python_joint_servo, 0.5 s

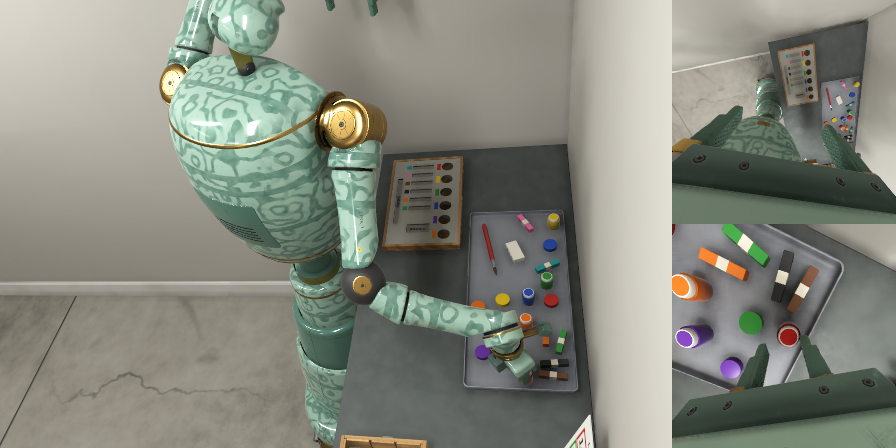R joints -44 12 62 80 75 -76 -21, -70 -607 46, 15 -8 -99, -50 -87 0, 44. L joints 134 2 -95 78 -87 118 -143, 345 -47 637, 0 0 -100, 0 -100 0, 110. Torso joints 522. Base. Camera -741 -918 1390, 48 51 -72, 53 -82 -23
right.servo_j([-0.760, 0.207, 1.091, 1.393, 1.314, -1.321, -0.370])
right.gripper.move(0.044)
left.servo_j([2.347, 0.038, -1.654, 1.364, -1.518, 2.064, -2.502])
left.gripper.move(0.110)
torso.move(0.522)
base.move(0.000, 0.000, 0.000)

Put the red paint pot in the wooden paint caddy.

right.servo_j([-0.733, 0.219, 1.081, 1.335, 1.294, -1.286, -0.407])
right.gripper.move(0.022)
left.servo_j([2.349, 0.028, -1.655, 1.354, -1.519, 2.068, -2.506])
